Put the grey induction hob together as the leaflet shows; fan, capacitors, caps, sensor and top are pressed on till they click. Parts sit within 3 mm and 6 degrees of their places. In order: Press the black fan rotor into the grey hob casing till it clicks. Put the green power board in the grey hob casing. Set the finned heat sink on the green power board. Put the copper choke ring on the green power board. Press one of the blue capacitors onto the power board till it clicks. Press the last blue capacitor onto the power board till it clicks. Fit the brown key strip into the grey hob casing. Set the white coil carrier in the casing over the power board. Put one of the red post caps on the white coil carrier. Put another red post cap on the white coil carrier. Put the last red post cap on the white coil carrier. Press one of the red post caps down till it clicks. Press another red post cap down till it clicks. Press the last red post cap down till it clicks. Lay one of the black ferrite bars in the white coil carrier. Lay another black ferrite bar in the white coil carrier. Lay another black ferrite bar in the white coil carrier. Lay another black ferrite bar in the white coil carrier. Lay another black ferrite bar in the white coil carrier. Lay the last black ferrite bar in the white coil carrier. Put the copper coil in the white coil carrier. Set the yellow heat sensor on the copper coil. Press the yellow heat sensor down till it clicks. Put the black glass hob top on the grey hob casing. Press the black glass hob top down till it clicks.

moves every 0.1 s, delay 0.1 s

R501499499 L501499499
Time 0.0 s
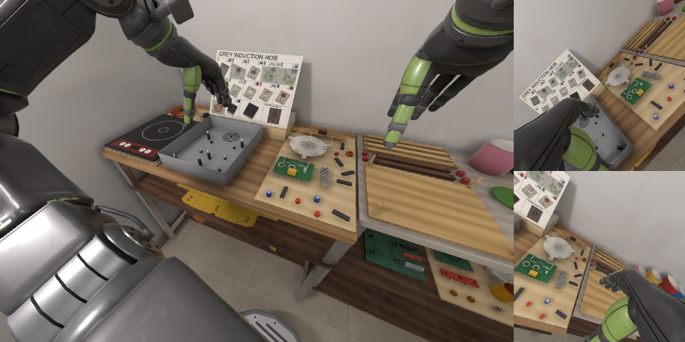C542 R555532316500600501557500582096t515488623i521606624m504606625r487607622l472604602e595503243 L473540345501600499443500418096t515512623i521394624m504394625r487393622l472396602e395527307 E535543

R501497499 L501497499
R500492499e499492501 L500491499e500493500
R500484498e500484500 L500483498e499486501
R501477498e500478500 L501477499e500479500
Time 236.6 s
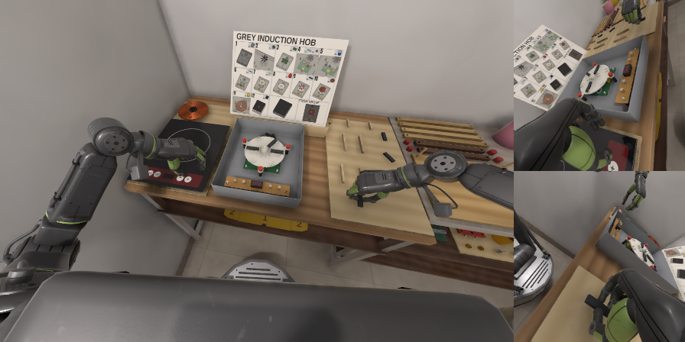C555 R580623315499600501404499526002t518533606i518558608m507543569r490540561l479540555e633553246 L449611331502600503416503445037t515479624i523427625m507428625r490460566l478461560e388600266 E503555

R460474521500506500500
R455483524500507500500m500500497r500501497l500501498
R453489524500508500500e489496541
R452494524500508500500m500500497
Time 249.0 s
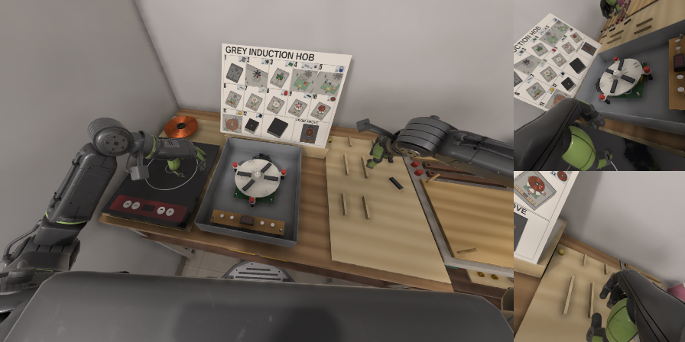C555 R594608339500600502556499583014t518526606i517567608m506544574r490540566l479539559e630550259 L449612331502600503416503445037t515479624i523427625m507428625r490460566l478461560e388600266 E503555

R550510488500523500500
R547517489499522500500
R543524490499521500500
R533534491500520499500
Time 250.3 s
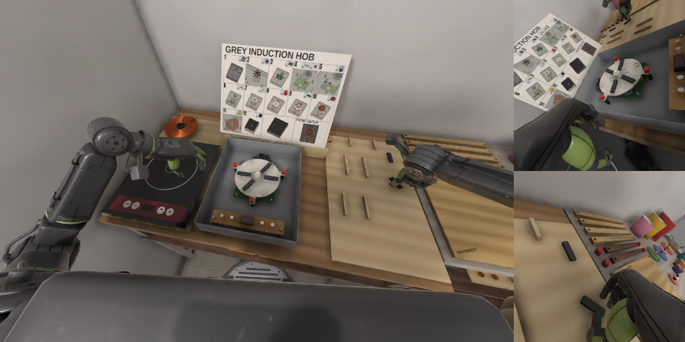C555 R627632332499600500594501535014t518526606i517567608m506544574r490540566l479539559e631555256 L449611331502600503416503445037t515479624i523427625m507428625r490460566l478461560e388600266 E503555

hold
hold
hold
R499500499
R500502500501501500500
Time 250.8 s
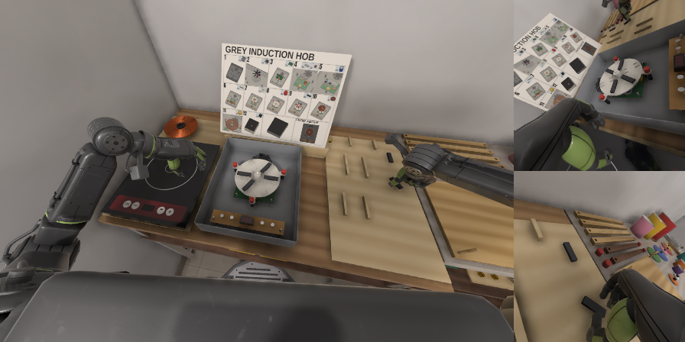C555 R627632332499600501594500535014t518526606i517567608m506544574r490540566l479539559e631555257 L449611331502600503416503445037t515479624i523427625m507428625r490460566l478461560e388600266 E503555

R500504500
R499504499
R499504499
R499504499
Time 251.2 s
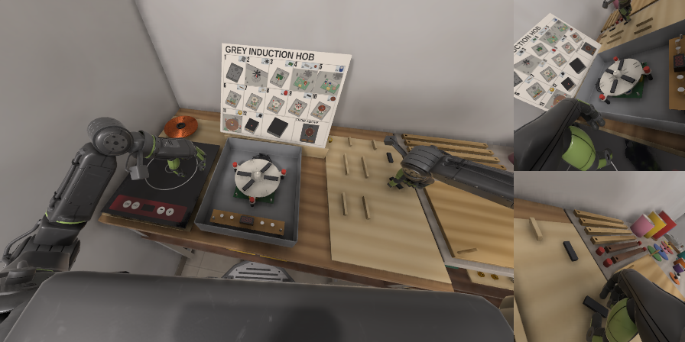C555 R627634333499600501594500534014t518526606i517567608m506544574r490540566l479539559e630555257 L449611331502600503416503445037t515479624i523427625m507428625r490460566l478461560e388600266 E503555

R499504499
R500503499
R500502499
R499501499
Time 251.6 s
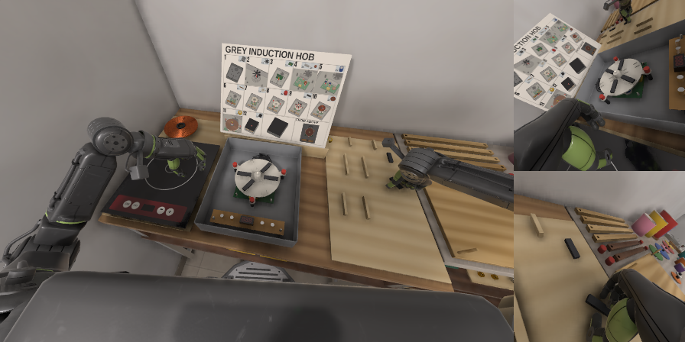C555 R627636333499600501594500534014t518526606i517567608m506544574r490540566l479539559e630556258 L449611331502600503416503445037t515479624i523427625m507428625r490460566l478461560e388600266 E503555

R499498499
hold
Ri500501500
hold
R500499499
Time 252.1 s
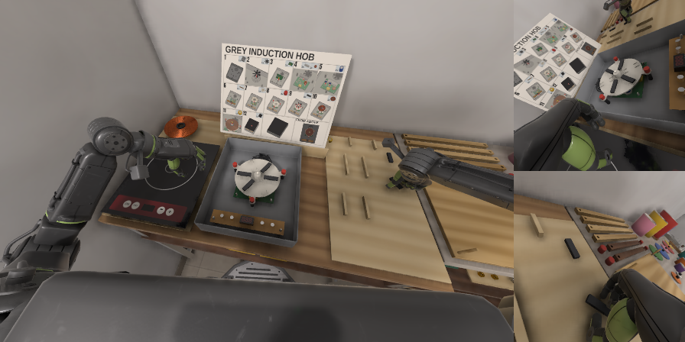C555 R627636333499600501594500534014t518526606i517568608m506544574r490540566l479539559e630556258 L449611331502600503416503445037t515479624i523427625m507428625r490460566l478461560e388600266 E503555

hold
Rt500505500i500495500
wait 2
Ri501495500
Rt500501500i501495500
